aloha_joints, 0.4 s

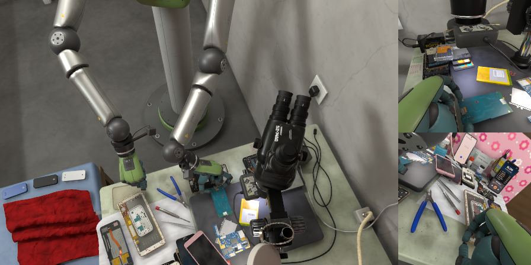R joints 64 8 -92 52 45 -29 49, 700 36 32, 9 17 -98, 93 33 14, 0, tips 18 35 107, 19 55 108, 6 45 63, -10 43 56, -22 42 50. L joints 46 0 -23 39 -32 -89 148, 691 291 32, 50 26 -82, 47 -88 0, 28, tips 16 -18 107, 17 -78 109, 6 -45 63, -10 -43 55, -22 -42 51. Camera 971 298 1095, -42 -9 -90, -16 99 -2
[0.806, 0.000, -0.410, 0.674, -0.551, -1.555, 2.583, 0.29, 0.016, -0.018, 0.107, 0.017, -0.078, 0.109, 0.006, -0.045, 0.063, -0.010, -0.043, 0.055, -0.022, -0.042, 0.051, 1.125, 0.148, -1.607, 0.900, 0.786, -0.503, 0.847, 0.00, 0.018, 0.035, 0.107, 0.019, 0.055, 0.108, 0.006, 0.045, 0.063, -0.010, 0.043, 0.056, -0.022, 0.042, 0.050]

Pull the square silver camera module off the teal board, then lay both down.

[0.907, -0.030, -0.365, 0.471, -0.484, -1.520, 2.504, 0.13, 0.017, -0.024, 0.105, 0.018, -0.069, 0.106, 0.006, -0.044, 0.064, -0.011, -0.043, 0.056, -0.022, -0.042, 0.051, 1.107, 0.107, -1.639, 0.828, 0.787, -0.455, 0.858, 0.00, 0.019, 0.042, 0.103, 0.020, 0.049, 0.105, 0.006, 0.045, 0.063, -0.010, 0.043, 0.056, -0.021, 0.042, 0.050]
